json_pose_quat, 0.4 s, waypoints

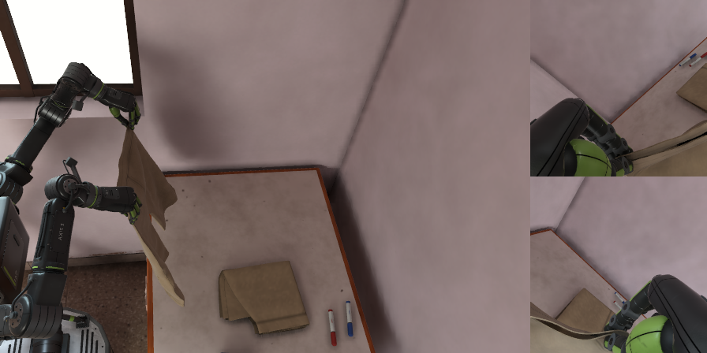R 450 -3 566, 20 3 -98, 96 18 21, 0, tips 16 39 125, 22 51 126, 8 51 126, -12 47 122, -28 49 110. L 451 336 569, 21 -3 -98, -96 16 -21, 0, tips 16 -39 125, 22 -51 126, 5 -49 126, -13 -47 122, -28 -49 109. Base. Camera 560 -776 1673, 20 61 -77, 98 -17 13
{"right": {"position": [0.450, -0.003, 0.566], "rotation": [0.069, 0.637, 0.764, 0.078], "gripper": 0.000, "thumb": [0.016, 0.039, 0.125], "index": [0.022, 0.051, 0.126], "middle": [0.008, 0.051, 0.126], "ring": [-0.012, 0.047, 0.122], "little": [-0.028, 0.049, 0.110]}, "left": {"position": [0.451, 0.336, 0.569], "rotation": [0.071, -0.643, 0.759, -0.081], "gripper": 0.000, "thumb": [0.016, -0.039, 0.125], "index": [0.022, -0.051, 0.126], "middle": [0.005, -0.049, 0.126], "ring": [-0.013, -0.047, 0.122], "little": [-0.028, -0.049, 0.109]}, "base": [0.000, 0.000, 0.000]}

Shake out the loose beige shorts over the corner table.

{"right": {"position": [0.413, -0.006, 0.545], "rotation": [0.045, 0.646, 0.760, 0.051], "thumb": [0.021, 0.079, 0.102], "index": [0.019, 0.027, 0.114], "middle": [0.005, 0.037, 0.119]}, "left": {"position": [0.416, 0.335, 0.547], "rotation": [0.047, -0.649, 0.757, -0.056], "thumb": [0.021, -0.079, 0.103], "index": [0.019, -0.026, 0.114], "middle": [0.005, -0.038, 0.120], "ring": [-0.013, -0.048, 0.122], "little": [-0.028, -0.050, 0.109]}}
